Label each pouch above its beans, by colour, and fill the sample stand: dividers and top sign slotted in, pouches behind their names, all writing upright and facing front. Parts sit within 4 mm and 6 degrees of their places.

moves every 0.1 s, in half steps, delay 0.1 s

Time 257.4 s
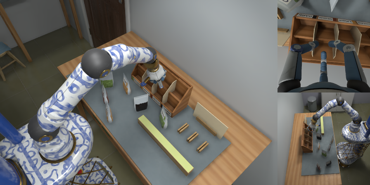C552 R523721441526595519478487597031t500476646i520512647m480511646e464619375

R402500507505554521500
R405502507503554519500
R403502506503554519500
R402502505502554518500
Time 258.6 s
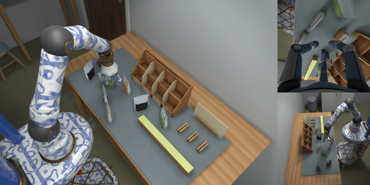C552 R459724444503600504587495549031t500476646i520512647m480511646e435607385

R457520502495530507500
R476514500498518503500
R490506500
hold
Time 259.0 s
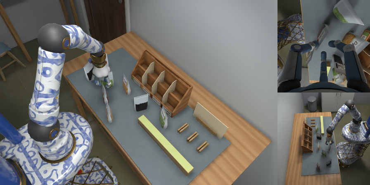C552 R448728445499600500596501526031t500476646i520512647m480511646e432608389

hold
hold
hold
R499516502t500505500i495498500m504498500
R498532503
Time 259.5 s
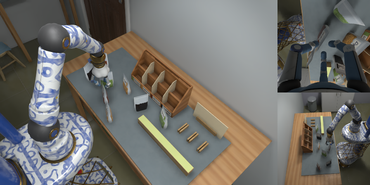C552 R448729445499600501597501526029t500477646i520511647m480511646e432608390

R499536502i495497500
R498530499t500505500i495497500m504498500e514514515
R497516498i495497500m504498500
Rt500504500i495497500m504498500
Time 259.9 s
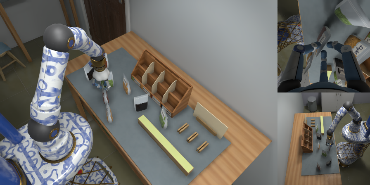C552 R447736445499600500597501526017t500483646i514508647m485509646e434611393

R500500500t500505500i495497500m504498500
Ri495497500m504498500
Rt500505500i495497499m504498500
Rt500505500i495497499m504497500
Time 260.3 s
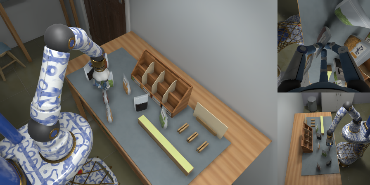C552 R447736445499600501597501526008t500488646i509505647m489507647e434611393

Rt500503500i495497499m504497500
Rt500499500i500499500m505497500
Rm505497499
Rt500505498i496497498m503498498
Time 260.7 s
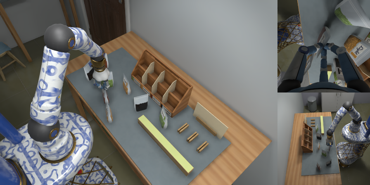C552 R447735445499600501597501526003t500488647i507504647m493505648e434611393

Rt500510496i490494494m508495494
Rt500513494i485492491m512493491
Rt500512494i485491490m514491490
hold
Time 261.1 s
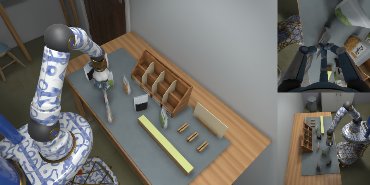C552 R447736445499600501597501526000t500491647i506504647m494504646e434611393

R500496500m512492491
R503480500500498500500
R508460499500496500500
R532442496498490499500m512492492
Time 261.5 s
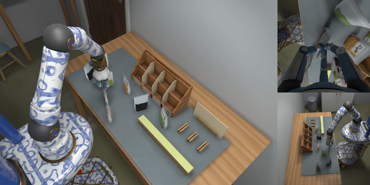C552 R448731445499600501596501528000t500491647i505504646m494504646e434609391

R558432494497486500500
R579428492497484500500
R591428488497484500500
R595430486497484500500
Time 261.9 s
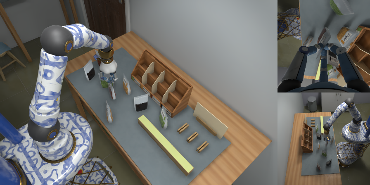C552 R464716443499600499592501538000t500491647i505504646m494504646e437606383

R598430485496482502500
R600434489496482502500
R604444497497484500500
R612462507501484498500
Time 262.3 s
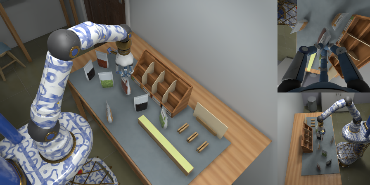C552 R486701441498600497586504550000t500491647i505504646m494504646e444609381

R616478515504486498500
R619492518504488498500
R617502514504488498500
R608506510502490497500
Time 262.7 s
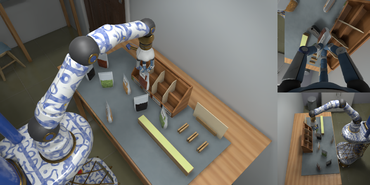C552 R508698444498600499582502558000t500491647i505504646m494504646e454617385

R593508504502492497500
R564508503502494497500
R540506501
R519502501500498497500
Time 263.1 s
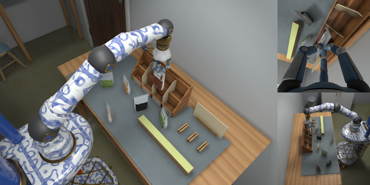C552 R526700445499600500578501562000t500491647i505504646m494504646e466631389

hold
hold
hold
hold
R502520501502502501500
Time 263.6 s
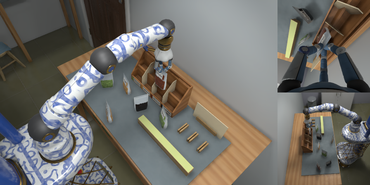C552 R528700445500600500578500563000t500491647i505504646m494504646e467633390

R503540502503502502500
R505550503503502502500
R503552502
R500562503502500501500
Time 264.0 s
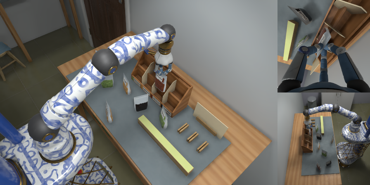C552 R528709445498600502579500562000t500491647i505504646m494504646e469636390

R500570503
R502572501
R500570500
R500554500
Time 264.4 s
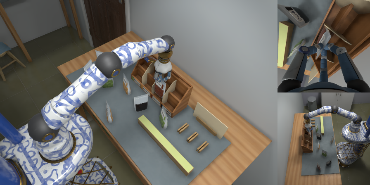C552 R528722446498600502579500562000t500491647i505504646m494504646e471640391

R500536500
R500526500
R500518500
R500510500
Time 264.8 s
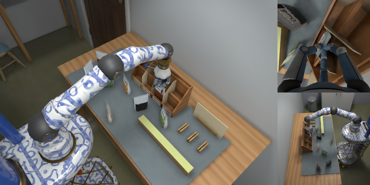C552 R528732446498600502579500562000t500491647i505504646m494504646e473644393

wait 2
R500500500t500506497i493496496m506496496
Rt500499500i499500500m501500500
Ri501500500m499500500
Rt500498500i501501500m499501500
Rt500498499i502501499m498501499
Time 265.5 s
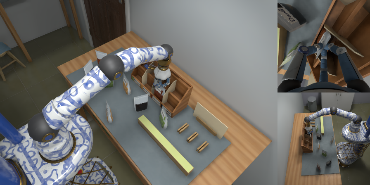C552 R529733446498600502579500562003t500489647i507505647m492505646e473644392

Rt500498500i503501500m498501500
R500498500t500491500i509504500m493504500
R500494500t500488500i513506500m489506500
R500478500t500491500m490505500
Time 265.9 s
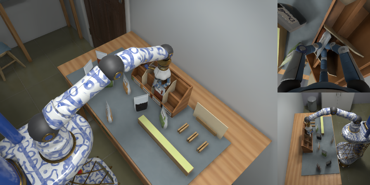C552 R528733446498600502579500562012t500484647i511507646m489507646e473644393

R498462499500502500500
R490460493500504500500
R478468487500506500500
R454480478500510500500
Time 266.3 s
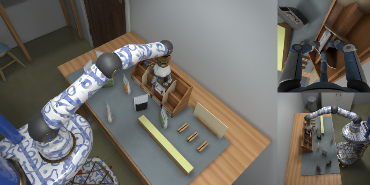C552 R526725445498600503580500559030t500477647i520511646m480511646e470637390

R430492468499514502500e465430470
R407498459499516502500e454422465
R394502453499518502500
R388502451499518502500
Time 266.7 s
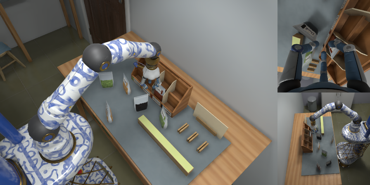C552 R510724438499600503586500551030t500477647i520511646m480512646e463625385

R386502450498518503500
R388500451498516503500
R388498451498516503500
R386498450498518503500
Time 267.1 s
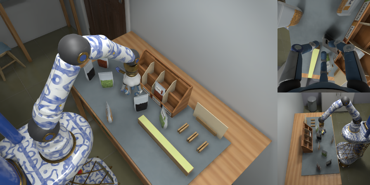C552 R483724425498600502592501538030t500477647i520511646m480511646e445608377

R391500450497518500500
R402506456497516500500
R417512462497512500500
R443516473497508500500
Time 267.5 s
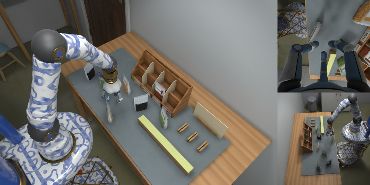C552 R463725416499600501596500528030t500477647i520511646m480511646e434602373

R465514483499506502500
R483508493
hold
R500500500
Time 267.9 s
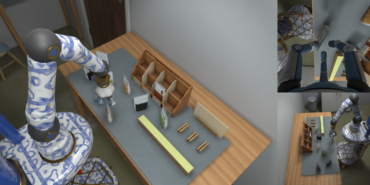C552 R456728413499600501597501524030t500477647i520511646m480511646e430600372

hold
hold
hold
R500516500500502500500t500505500i496498500m503498500
R500532500
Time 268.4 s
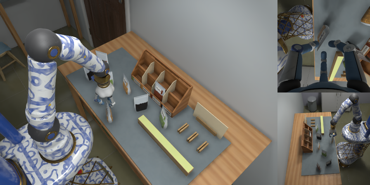C552 R457728413499600500597501524030t500477647i520511646m480511646e431600372

R500536500t500505500m503498500
R498530499t500505500i496498500m504498500
R498518499t500505500i496498500
Rt500505500i496498500m504498500
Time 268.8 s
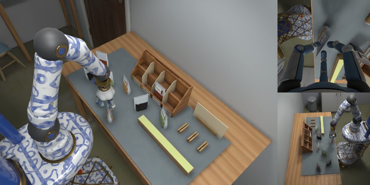C552 R456735413499600500597501524021t500483647i517509646m483510646e435603376

R498500499t500505500i496498500m504498500
Rt500505500i496498500m504498500
Rt500505500i496498500m504498500
Rt500505500i496497500m504498500
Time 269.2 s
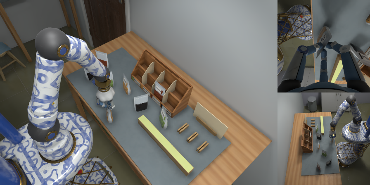C552 R456736413499600500597501523009t500489647i512507647m488507646e435603377

Rt500500499i496497500m504497500
Rt500500499i500499500m504497500
Ri501500499m505496499
Rm505496499
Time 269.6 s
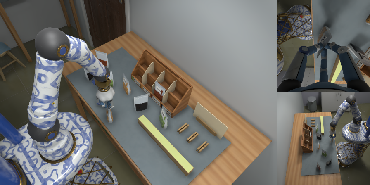C552 R456736413499600500597501523005t500489647i510506647m492506647e435603377

Rt500504499i495497498m503498498
Rt500508496i489493495m507495495
Rt500512494i484491492m511493492
Rt500512493i487491492m512492491
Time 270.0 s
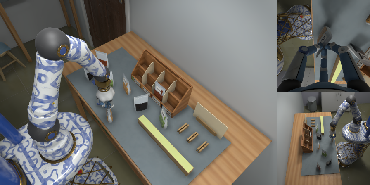C552 R456736413499600500597501523001t500490647i507505646m494505646e435603377

R500496500i489492493m512492492
R503476502500498500500t500511494i488492492
R509454509500496500500m512492492
R528436527500490500500
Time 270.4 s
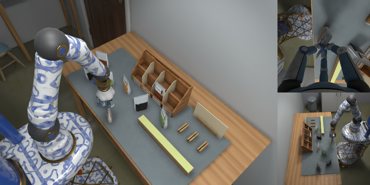C552 R457732413499600500597501524000t500491646i506504646m494504646e433601374

R548424546499484502500
R562420561500484503500
R571418566500484503500
R577420568499482502500
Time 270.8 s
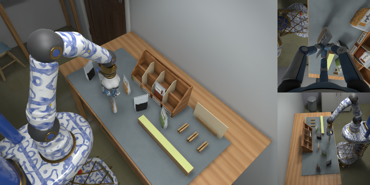C552 R466718422498600501594502533000t500491646i506504646m494504646e432601372

R583424573499482502500
R591440573500482500500
R599456574500480497500
R602476578500480497500
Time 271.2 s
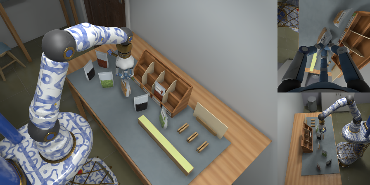C552 R486701439497600499588503547000t500491646i506504646m494504646e444609381

R601492583501480496500
R592504581502482494500
R576510573503484495500
R554510555502488497500
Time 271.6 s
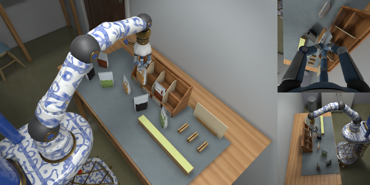C552 R506699456499600499581502559000t500491646i506504646m494504646e458628395

R535510534502494497500
R517506517
R507502505501498498500
R500500500
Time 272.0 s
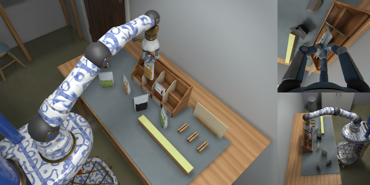C552 R513700463500600500578500562000t500491646i506504646m494504646e461635400

hold
hold
hold
R503520502
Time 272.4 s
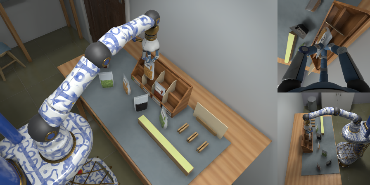C552 R513700463500600500578500563000t500491646i506504646m494504646e461635400

R505540503502498501500
R505550503
R505554503503498500500
R503562502503498500500
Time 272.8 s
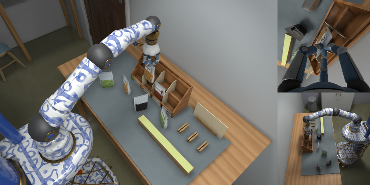C552 R514710464500600501577500564000t500491646i506504646m494504646e463638400

R502570501e516518499
R502572501
R500570500
R499554502
